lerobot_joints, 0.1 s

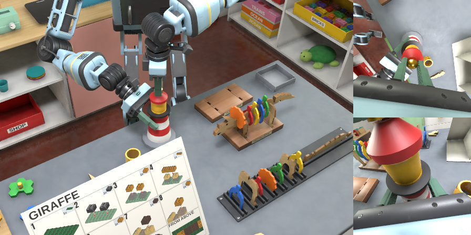R joints 54 26 -46 101 -135 37 -7, 565 -19 96, 56 71 -43, 78 -62 0, 63. L joints 128 1 -107 66 -72 80 145, 560 -26 222, 0 0 -100, 99 -11 0, 25. Torso joints 416. Base. Camera 1559 -94 1064, -72 9 -69, 11 99 2
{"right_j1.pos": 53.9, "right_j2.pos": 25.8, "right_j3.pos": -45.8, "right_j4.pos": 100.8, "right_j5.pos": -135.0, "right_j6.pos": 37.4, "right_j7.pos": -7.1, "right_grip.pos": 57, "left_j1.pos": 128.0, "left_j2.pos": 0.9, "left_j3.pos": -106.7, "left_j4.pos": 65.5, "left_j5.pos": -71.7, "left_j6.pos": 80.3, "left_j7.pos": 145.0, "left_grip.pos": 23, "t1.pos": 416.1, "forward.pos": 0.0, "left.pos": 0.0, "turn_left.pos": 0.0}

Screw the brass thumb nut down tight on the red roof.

{"right_j1.pos": 53.9, "right_j2.pos": 25.8, "right_j3.pos": -45.8, "right_j4.pos": 100.8, "right_j5.pos": -135.0, "right_j6.pos": 37.4, "right_j7.pos": -7.2, "right_grip.pos": 50, "left_j1.pos": 126.9, "left_j2.pos": 1.1, "left_j3.pos": -104.9, "left_j4.pos": 65.4, "left_j5.pos": -73.3, "left_j6.pos": 81.5, "left_j7.pos": 124.8, "left_grip.pos": 0, "t1.pos": 416.1, "forward.pos": 0.0, "left.pos": 0.0, "turn_left.pos": 0.0}
